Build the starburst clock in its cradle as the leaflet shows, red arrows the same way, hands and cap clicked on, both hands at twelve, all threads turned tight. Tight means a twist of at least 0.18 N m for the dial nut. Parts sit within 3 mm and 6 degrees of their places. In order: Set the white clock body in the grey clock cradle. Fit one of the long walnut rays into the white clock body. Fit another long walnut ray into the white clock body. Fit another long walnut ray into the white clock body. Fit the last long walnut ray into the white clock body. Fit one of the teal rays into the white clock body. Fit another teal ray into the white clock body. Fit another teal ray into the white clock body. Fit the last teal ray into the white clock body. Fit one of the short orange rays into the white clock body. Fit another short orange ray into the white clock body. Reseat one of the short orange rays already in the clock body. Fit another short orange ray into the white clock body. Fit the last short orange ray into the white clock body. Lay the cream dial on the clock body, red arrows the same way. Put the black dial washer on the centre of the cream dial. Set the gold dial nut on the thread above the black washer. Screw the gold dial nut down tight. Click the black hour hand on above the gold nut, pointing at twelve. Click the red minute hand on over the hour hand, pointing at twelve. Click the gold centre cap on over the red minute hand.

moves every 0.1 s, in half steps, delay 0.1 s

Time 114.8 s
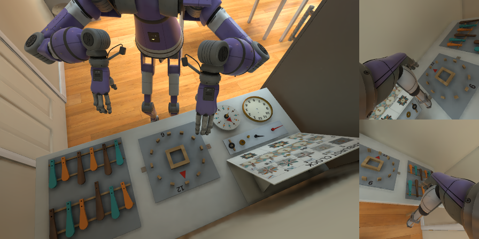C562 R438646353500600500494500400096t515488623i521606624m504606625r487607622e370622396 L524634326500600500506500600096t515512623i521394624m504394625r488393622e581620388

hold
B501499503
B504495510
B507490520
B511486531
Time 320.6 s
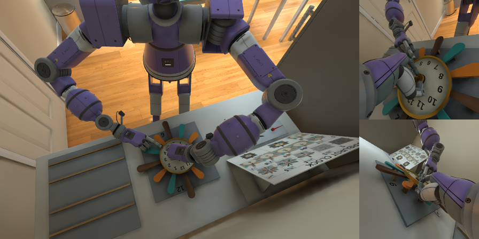C562 R473692318548585478577448464000t533578595i529610621m505540564r490537558e381631377 L506687306500600500586500449012t517472607i518435608m506455562r490457555e581608327

Ri500503499 L503504501500608500500
L504504503499610498500e405504464
L504504503500610500500
L504504503500610500500e411496476
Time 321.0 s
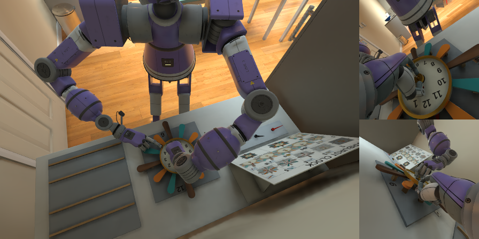C562 R473692318548585478577448464000t533578595i529610621m505540564r490537558e381631377 L505687306499600500522501402012t516472607i518435608m506455562r490457555e562610319

L505502502499608498500
L505502502499610498500t503490495e427486488
Ri499503500 L505504502499610498500
L506504499499610498500e453480494
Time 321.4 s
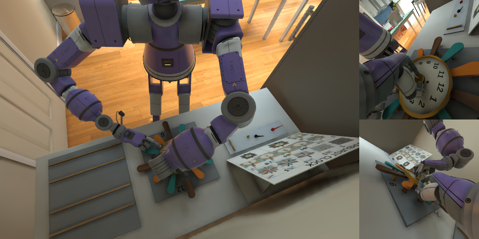C562 R473692318548585478577448464000t533578595i529610621m505540564r490537558e381631377 L505687307499600501444500417012t518472607i518436608m506455562r490457555e547607316

L506502499499596498500
Ri499501499 L506502499499554498500
Ri499500500 L505502497500516500500
Ri500501499
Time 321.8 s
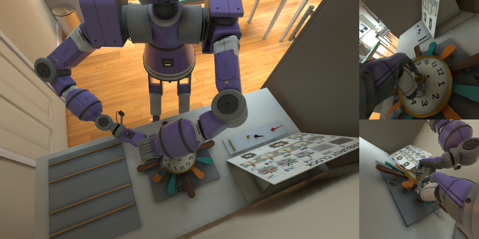C562 R473692318548585478577447465000t533578595i528609622m505540564r490537558e381631377 L506687307500600501414501449012t518472607i518436608m506455562r490457555e543605315

Ri500505498
Ri500505498 L502500499500500500500
hold
Ri500505498
Ri500505497
Lt500492496i501509496
Ri500504498 Lt500497499i500503499
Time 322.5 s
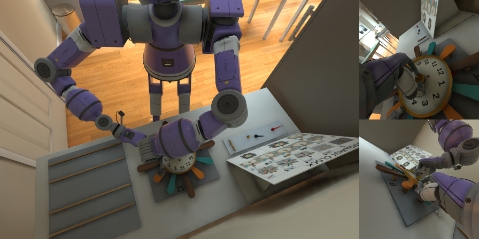C562 R473692318548585478577447465000t533578595i529610621m505540564r490537558e381631377 L506687307500600502414501450012t519472607i518436608m506455562r490457555e543605315

Lt500501500i500499500
Ri500503499 Lt500502500
Lt500503500i500498500
Lt500503500i500498500
Ri500503499 Lt499505500i499494500m500500502r500501502
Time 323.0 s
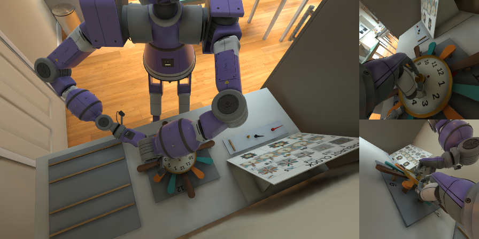C562 R473692318548585478577448464000t533578595i529610621m505540564r490537558e381631377 L506687307500600501414501450016t518475607i518433608m506455562r490457555e543605315

Ri500502499 Lt499503500m500501506r500501505
Ri500502500 Li499496499m500502507r500501505
Lm500501507r500501505
Ri500501500 L504502498500492500500t499500500m500500506r500501505
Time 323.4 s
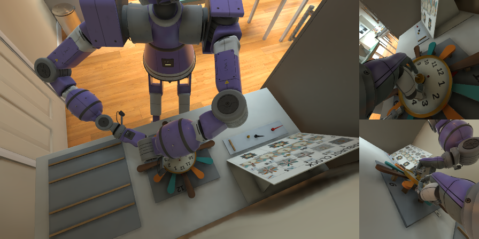C562 R473692318548585478577447464000t533578595i529610621m505540564r490537558e381631377 L506687307500600501414501450021t517478607i517428608m506457570r490458561e543605315

Ri500503499 L503504496498454501500r500501505
L504504495498414501500r500501504
L504502495500398500500m500500501e540518506
L503502496500394500500
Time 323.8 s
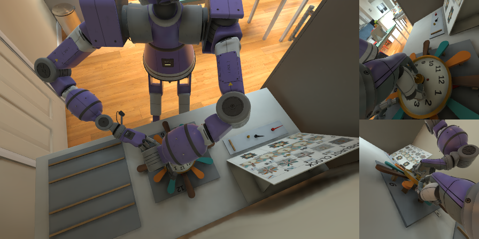C562 R473692318548585478577447464000t533578595i529610621m505540564r490537558e381631377 L506687307500600500452500412021t517478607i517428607m506457574r490460566e549608316

L500500496500394500500e562512509
L503502496501392502500
L503500496501394502500e584504520
L504500498501392502500
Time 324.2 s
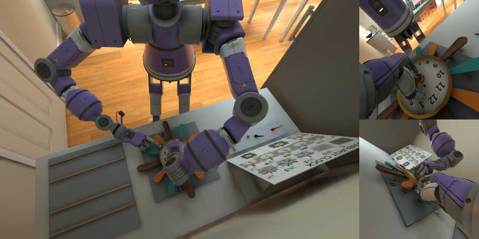C562 R473692318548585478577447464000t533578595i529610621m505540564r490537558e380631377 L506687306500600500531500405021t517478607i517428607m506457574r490460566e564611320

L504500498500394500500e592496534
L504502498500396500500
L504502498499396503500e580486538
Ri500504499 L504502498499398503500
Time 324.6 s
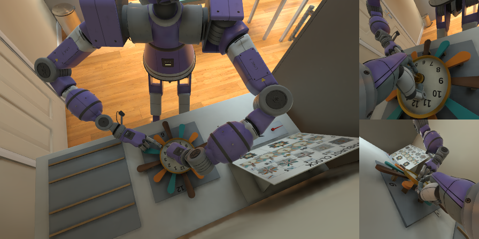C562 R473692318548585478577447464000t533578595i529610621m505540564r490537558e381631377 L506688306501600501590500456021t517478607i517428607m506457574r490460566e582609328

L504500498498416501500e545458519
L503498501498438501500
L503500501501448502500
L503502501501452502500e509482504
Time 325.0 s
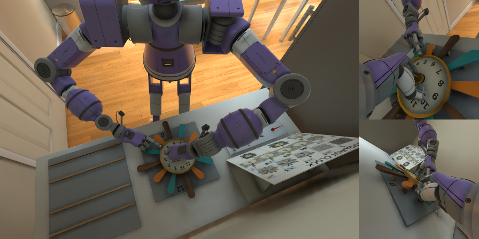C562 R473692318548585478577447464000t533578595i529610622m505540564r490537558e380631377 L506687306500600500600500508021t517478607i517428607m506457574r490460566e589601330

L502500504501450502500e523522521
Ri500504498 L501500502501444502500
L504502498500440500500
L504502495499436498500
